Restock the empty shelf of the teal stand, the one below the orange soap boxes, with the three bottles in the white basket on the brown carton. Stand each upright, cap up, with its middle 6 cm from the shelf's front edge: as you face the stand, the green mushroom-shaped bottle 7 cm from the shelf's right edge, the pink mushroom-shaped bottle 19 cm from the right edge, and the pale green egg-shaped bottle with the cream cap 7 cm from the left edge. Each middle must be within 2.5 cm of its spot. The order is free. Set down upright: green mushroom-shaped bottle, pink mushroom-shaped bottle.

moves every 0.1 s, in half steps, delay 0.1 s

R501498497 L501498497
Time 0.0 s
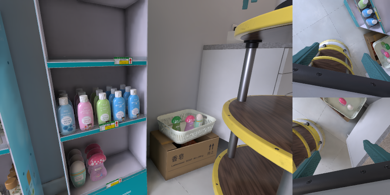C517 R638437475500600500523500597110e621339394 L502446362500600500523500597110e561343305

R497510499502502499500 L507498487
R490528503504504500500 L517500471
R483552506508508498500 L529498454
R476576510511510495500 L537498439
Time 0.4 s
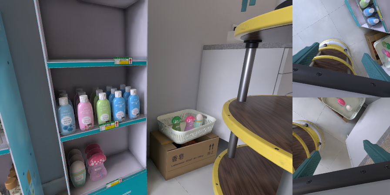C517 R635446477502600504527496596110e620340395 L507446355500600500523500597110e564341301

R471590510513512496500 L542498432
R468594512513514496500 L545500428
R468594512513514496500 L545500428
R468594512513514496497 L545498428
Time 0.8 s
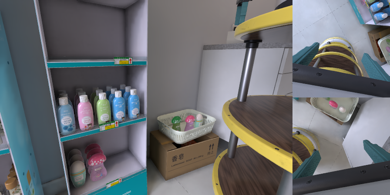C517 R628465479506599512536487593110e619342403 L515446341500600500523500597110e575338290

R468594512514514497500 L545498428
R469596513514512497500 L544498427
R470596512513512500500 L543498429
R470596511514512502500 L542500432
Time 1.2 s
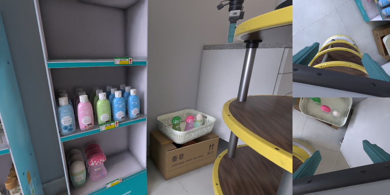C517 R621487482509597520544478587107e614349417 L525446326500600500523500597110e588337279

R471596510513514503500 L536500442
R473596509511512504500 L526498458
R474596511512512505500 L515498477
R474596511513512507497 L506500490
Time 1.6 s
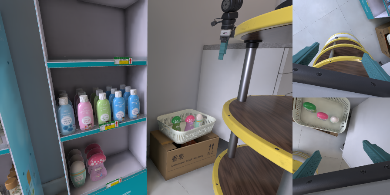C517 R614509485508596528553472580107e602362433 L530445317500600500523500597110e596337273

R476598510513512507500
R476598510512510510500
R475598508511510513500
R477598507512510514500
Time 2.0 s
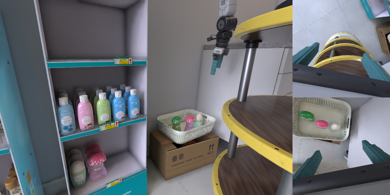C517 R608534487504593536563470571104e594381447 L530446317500600500523500597110e596337273

R479598506512510514500
R477598507511508517500
R478598509510508520500
R479598508510508520497
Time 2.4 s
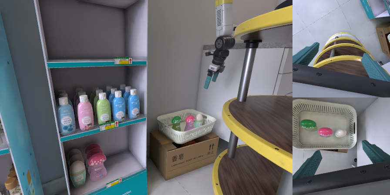C517 R603556490495590543572474564104e596404459 L530446317500600500523500597110e596337273

R480598505510508520500
R480600505511508521500
R481598507510506524500
R483598506511506526500
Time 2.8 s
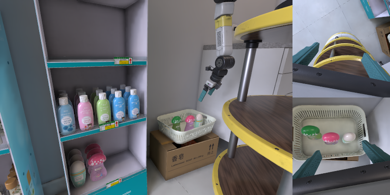C517 R599576491485586549578480559101e604430464 L530446317500600500523500597110e596337273

R485598505512506528500
R485598505512506528500
R485594505511506526500
R485588505510506524500
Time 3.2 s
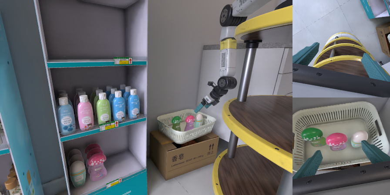C517 R594601492470576558585494553101e616458462 L530446317500600500523500597110e595337273

R489570505508504521500
R493548504505502515500
R499526503504502507500
hold
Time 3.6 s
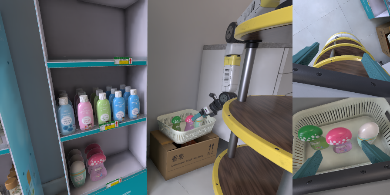C517 R593610493464571561586500551101e621474456 L530446317500600500523500597110e595337273

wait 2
R500498500
L503498496
R500496500 L504498494
hold
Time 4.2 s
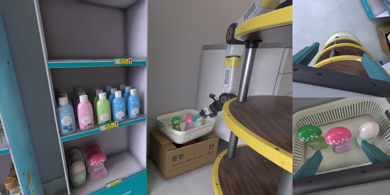C517 R593610493464571561586500551101e621474456 L530445316500600500523500597110e596337273

hold
R498500501
R489508514501498502500
R479520529
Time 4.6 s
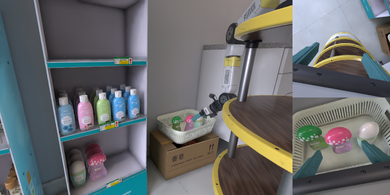C517 R593611494464571561586500551101e620475456 L531445316500600500523500597110e596337273

R468530543500498500500
R463536552500498500500
R468538547
R476536537
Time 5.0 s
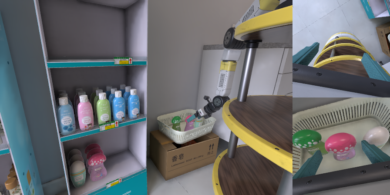C517 R585618504462570560585500553101e616484451 L530445316500600500523500597110e596337273

R483530529500500500500
R487522520
R494510510
R499502503
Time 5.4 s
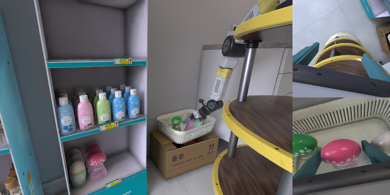C517 R582625510462571560585500553101e613492446 L530445316500600500523500597110e596337273

hold
R500498500500500500494
hold
hold
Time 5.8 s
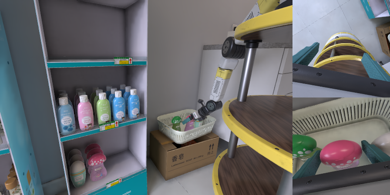C517 R581625510462571560585500553098e613492446 L530445316500600500523500597110e596337273

R501496497
R501496497500500500494
hold
R500498500500500500494
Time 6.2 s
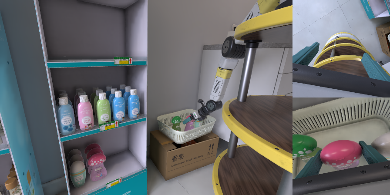C517 R581625510462571560585500553086e613492446 L530445316500600500523500597110e596337273

hold
R500498500501500502494
hold
hold
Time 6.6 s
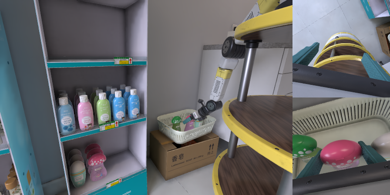C517 R581625510462571560585501553086e613492446 L530445316500600500523500597110e596337273

hold
R502478499
R502452499500500500500
R501422502e510416551
R497402499
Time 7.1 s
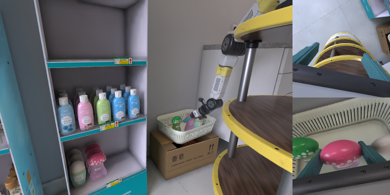C517 R582618510462571560585500553086e614481453 L530445316500600500523500597110e596337273

R496392497
R493390495
R487390487
R479392479500502500500
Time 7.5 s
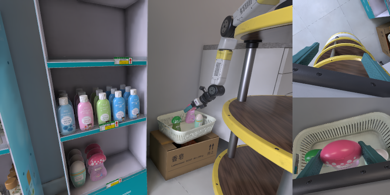C517 R581595509463571560585500553086e614457462 L530445316500600500523500597110e596337273

R471398472
R462402465501502502500
R457408459503504501500e468420503
R451412455502504499500e463424498
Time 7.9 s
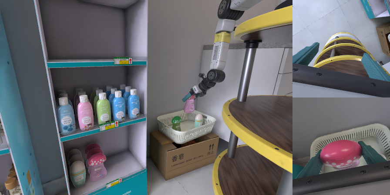C517 R572571501464571561586500551086e607436465 L530445316500600500523500597110e596337273

R450414453500504500500e459424494
R452414453501504502500
R451414451501504502500
R450416449500504500500
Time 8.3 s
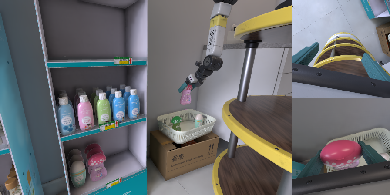C517 R561553490466571562588500548086e598419463 L530445316500600500523500597110e596337273

R452418448500504500500
R453418445501504502500
R454420443
R454422438500504500500e459438467
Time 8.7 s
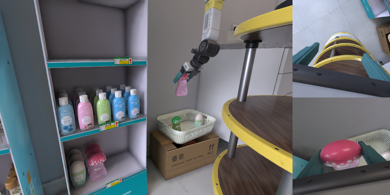C517 R552537480468571563589500545086e588403456 L530445316500600500523500597110e596337273

R454426436
R455428433500502500500
R455430428
R456432426503502501500
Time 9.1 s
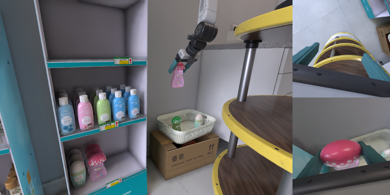C517 R541520463469571563590500544086e579389447 L530445316500600500523500597110e596337273

R460436424e460454451
R462440419500502500500e464456451
R463442416e462458445
R462444414e460462442
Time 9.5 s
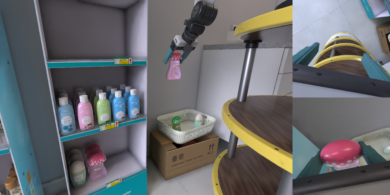C517 R532506446470571564591500542086e570379435 L530445316500600500523500597110e596337273

R463450411e460468442
R462454410e460472442
R454456413e462476443
R443460417500498500500e466482445
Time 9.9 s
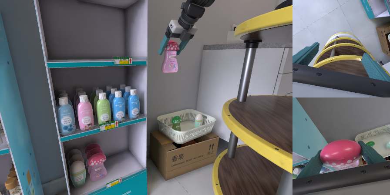C517 R524497429470571564591499542086e562372422 L530446316500600500523500597110e596337273

R431462425
R422464434501496502500
R415468442499494503500
R411472446498494501500e473506473
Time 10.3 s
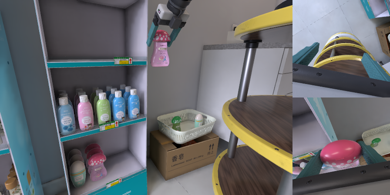C517 R508490413469570564590499544086e555370411 L530446316500600500523500597110e596337273

R408472450500494500500e471514477
R407474452501494502500
R407474452499494503500
R410472453499492503500
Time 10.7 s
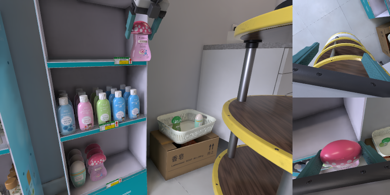C517 R487484402467571562588500548086e548373405 L530446316500600500523500597110e596337273

R412472454
R419476458500494500500e466526477
R440482470
R463488480501496502500
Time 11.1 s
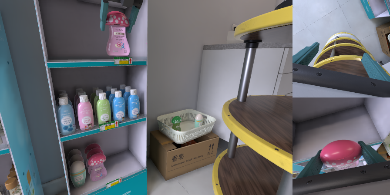C517 R468479392464571561586500551086e541377400 L530446316500600500523500597110e596337273

R481490489
hold
R503498501
hold
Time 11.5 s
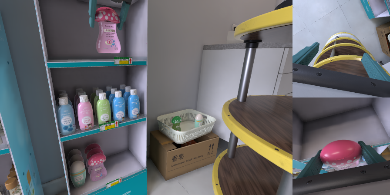C517 R465478391463570560585500552086e541378399 L530446316500600500523500597110e596337273

hold
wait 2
R504498500
hold
hold
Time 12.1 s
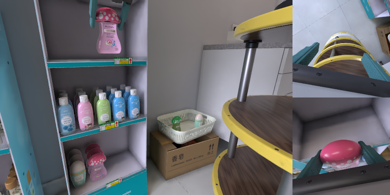C517 R465479391463570560585500552086e541377399 L530446316500600500523500597110e596337273

hold
R492496515
R481496534
R470498553
R464498563
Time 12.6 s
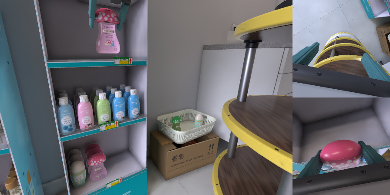C517 R462478396463571560585500552086e541378402 L530446316500600500523500597110e596337273

R461498569499500503500
R460500567499500503500
R468510556e492530524
R476522541
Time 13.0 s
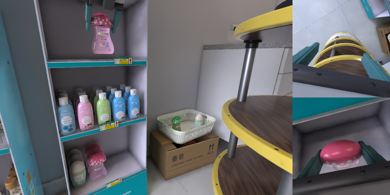C517 R452480412463571560585501552086e541383407 L530446316500600500523500597110e596337273

R485528528
R492526515
R498520505
R502514499
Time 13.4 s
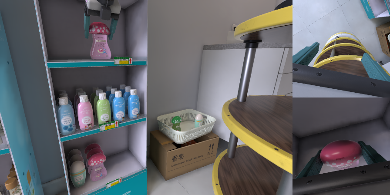C517 R449485416463570561585501552086e539387409 L530446316500600500523500597110e596337273

R504514498
hold
hold
R502516499497500499512
hold
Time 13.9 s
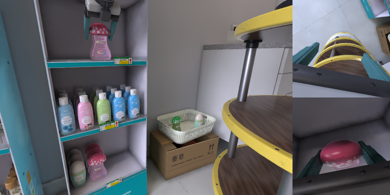C517 R449485416463570561585500552086e539387409 L530445316500600500523500597110e596337273

hold
hold
hold
hold
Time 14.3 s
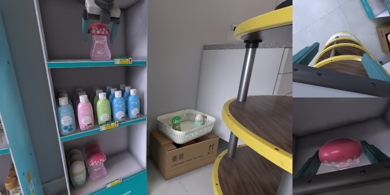C517 R449488416463571560585500552098e538389409 L530446316500600500523500597110e596337273

hold
hold
hold
R513494482
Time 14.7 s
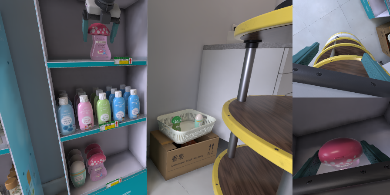C517 R450488416463571560585501552098e538388409 L530446316500600500523500597110e596337273

R527490460
R540484437
R551484423
R562482418e500478473
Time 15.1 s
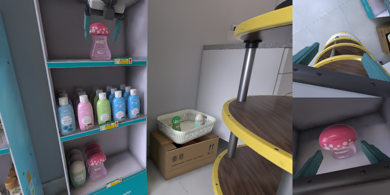C517 R457485403462571560585501552098e539383404 L530446316500600500523500597110e596337273

R571488427500502500500e503480479
R584498463501504502500e510478488
R597510498503506501500e520478504
R600516531502506499500e525482519
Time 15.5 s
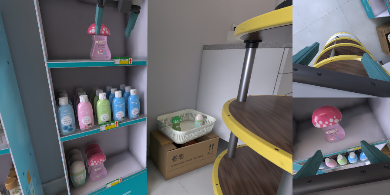C517 R475484394463569562586502550098e542377402 L530446316500600500523500597110e596337273

R598522545502506499500e525486528
R595524551502506499500e523490529
R595524551502506499503e522494527
R595524551503508501500e521498528
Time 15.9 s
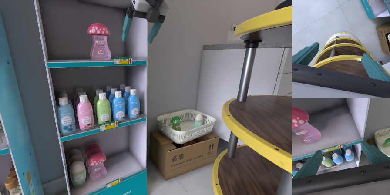C517 R496490405465569564588501547098e548374408 L530446316500600500523500597110e596337273

R596526553503508501500e518504531
R590528556503506501500e515510535
R585532558502504499500e513518540
R578538562502504499500e512528547
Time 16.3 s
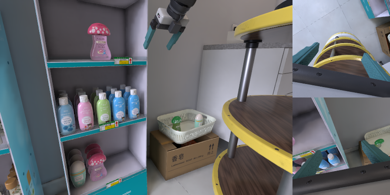C517 R518497419468567567590501543101e552376416 L530446316500600500523500597110e596337273

R571544567e512536552
R562552570502502499500e513544558
R554556572e517552561
R548560574e521556564
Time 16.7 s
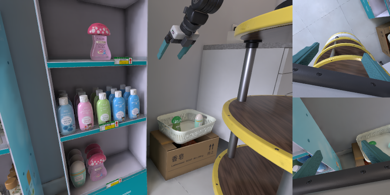C517 R530508433469567568591500542101e556385429 L530446316500600500523500597110e596337273

R545564572
R541568569
R541572564
R540576563500498500500e531572554
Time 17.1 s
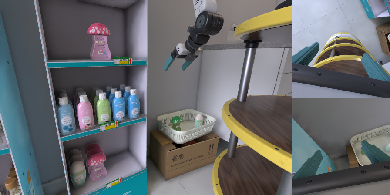C517 R540525450469567568591500542101e561399441 L530446316500600500523500597110e596337273

R538578559500496500503
R537580555
R535582552500498500500
R534586550498496501500
